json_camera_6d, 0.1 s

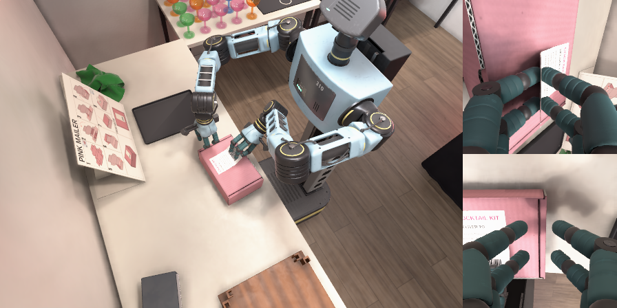R -95 -54 1099, -2 49 87, -53 -74 41, 24, tips 19 -20 131, 19 20 131, -19 20 131, -19 -20 131. L 16 -4 1111, -64 67 38, -56 -7 -83, 0, tips 19 7 130, 19 -5 130, -19 -5 130, -19 7 130. Base. Camera 1886, 2 -49 -87
{"right": {"position": [-0.095, -0.054, 1.099], "rotation": [-0.849, 0.451, -0.276, -0.529, -0.744, 0.409], "gripper": 0.024, "thumb": [0.019, -0.020, 0.131], "index": [0.019, 0.020, 0.131], "middle": [-0.019, 0.020, 0.131], "ring": [-0.019, -0.020, 0.131]}, "left": {"position": [0.016, -0.004, 1.111], "rotation": [0.527, 0.743, -0.413, -0.556, -0.066, -0.829], "gripper": 0.000, "thumb": [0.019, 0.007, 0.130], "index": [0.019, -0.005, 0.130], "middle": [-0.019, -0.005, 0.130], "ring": [-0.019, 0.007, 0.130]}, "base": [0.000, 0.000, 0.000]}

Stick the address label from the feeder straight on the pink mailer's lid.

{"right": {"position": [-0.065, -0.004, 1.090], "rotation": [-0.848, 0.452, -0.277, -0.529, -0.744, 0.408], "gripper": 0.024, "thumb": [0.019, -0.020, 0.131], "index": [0.019, 0.020, 0.131], "middle": [-0.019, 0.020, 0.132], "ring": [-0.019, -0.020, 0.131]}, "left": {"position": [0.015, -0.003, 1.111], "rotation": [0.534, 0.739, -0.411, -0.554, -0.061, -0.830], "gripper": 0.000, "thumb": [0.019, 0.009, 0.130], "index": [0.019, -0.007, 0.130], "middle": [-0.019, -0.007, 0.130], "ring": [-0.019, 0.009, 0.130]}, "base": [0.000, 0.000, 0.000]}
